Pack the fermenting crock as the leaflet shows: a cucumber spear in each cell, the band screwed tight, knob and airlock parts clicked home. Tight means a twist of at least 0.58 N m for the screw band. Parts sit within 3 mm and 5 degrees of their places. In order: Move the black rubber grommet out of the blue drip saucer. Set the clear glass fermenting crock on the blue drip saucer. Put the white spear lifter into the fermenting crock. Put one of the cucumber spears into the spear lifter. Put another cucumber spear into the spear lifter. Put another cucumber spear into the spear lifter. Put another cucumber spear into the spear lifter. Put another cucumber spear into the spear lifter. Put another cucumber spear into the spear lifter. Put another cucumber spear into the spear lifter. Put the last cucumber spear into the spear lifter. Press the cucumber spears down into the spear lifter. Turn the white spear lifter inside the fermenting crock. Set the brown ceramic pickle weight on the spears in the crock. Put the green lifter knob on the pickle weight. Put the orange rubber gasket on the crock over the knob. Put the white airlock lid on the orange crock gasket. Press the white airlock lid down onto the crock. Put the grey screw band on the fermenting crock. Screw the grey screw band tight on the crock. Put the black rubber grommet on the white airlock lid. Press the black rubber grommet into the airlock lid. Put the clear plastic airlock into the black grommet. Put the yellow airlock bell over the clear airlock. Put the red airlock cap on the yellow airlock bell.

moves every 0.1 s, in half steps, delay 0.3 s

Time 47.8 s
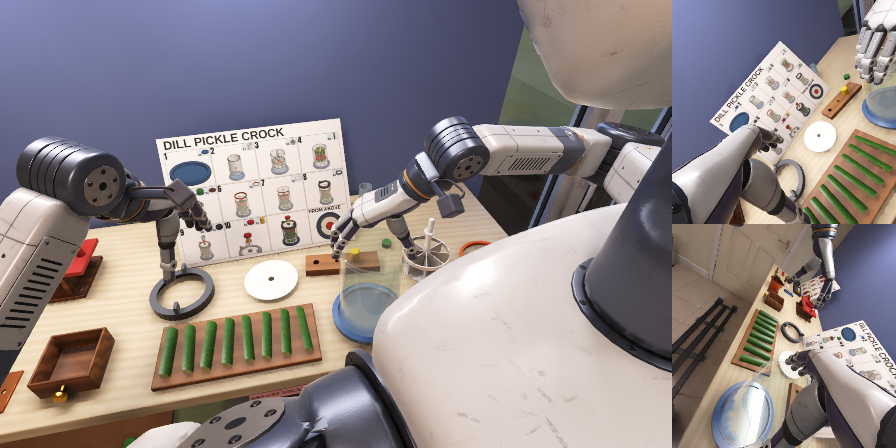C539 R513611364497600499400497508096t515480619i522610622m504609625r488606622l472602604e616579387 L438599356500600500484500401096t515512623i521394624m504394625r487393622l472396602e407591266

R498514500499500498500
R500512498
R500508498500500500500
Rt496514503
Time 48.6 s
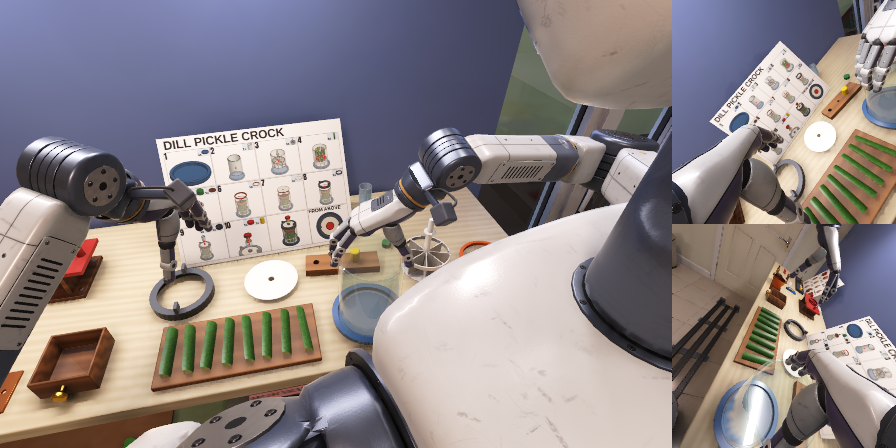C539 R512616364498600497400498508096t515480619i522610622m504609625r488606622l472602604e616582387 L438599356500600500484500401096t515512623i521394624m504394625r487393622l472396602e407591266

Rt500499499i500501499m500501499r500501499l500501499
Rt499497498i500503498m500503498r500503498l500503498
Rt499496497i500504497m500505497r500504497l500506496
Rt500489492i499512491m500513490r501515490l500512491
Rt499489489m500511491r500511492l499514489
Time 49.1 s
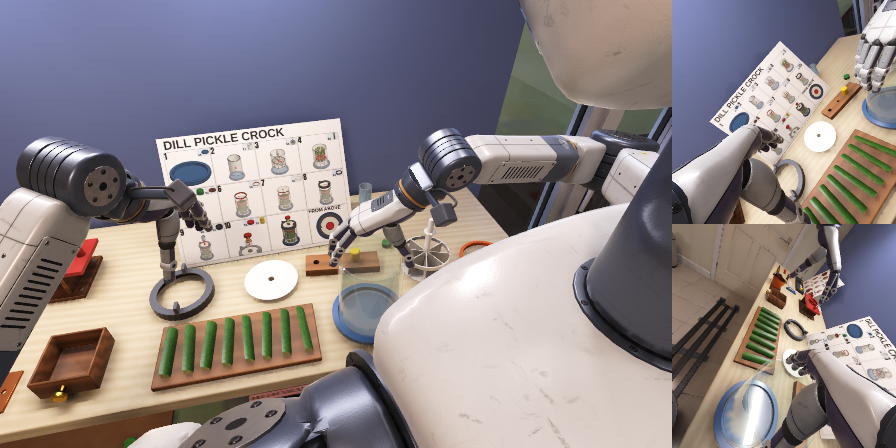C539 R512616364498600497400498507096t516478618i522612621m504611624r487607621l472602603e616582387 L438599356500600500484500401096t515512623i521394624m504394625r487393622l472396602e407591266

Rt499495495m500509493r500509494l499511491
Rt500501500i500502498r500506496l499507494
Rt500502503m500501499
R500498500t500502502r500503498
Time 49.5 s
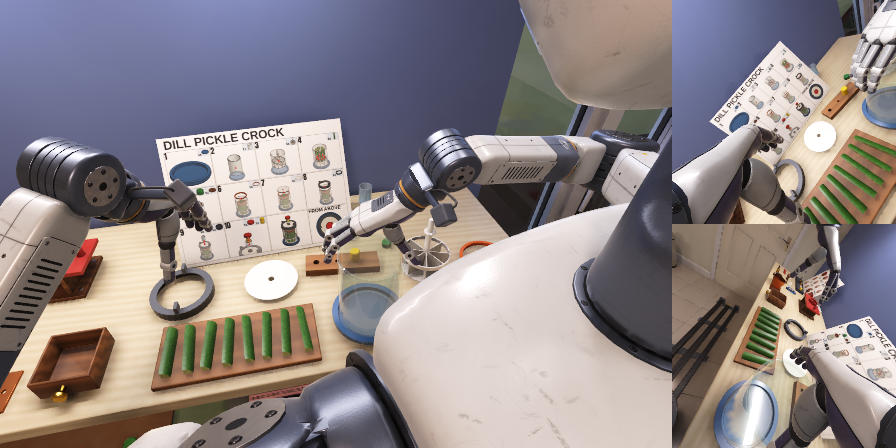C539 R512616364498600497400498508096t515466609i521623613m504622615r488620613l472616593e616582387 L438599356500600500484500401096t515512623i521394624m504394625r487393622l472396602e407591266

R500488500t500501501
R503476503
R513462514500502500500
R528456528500506500500
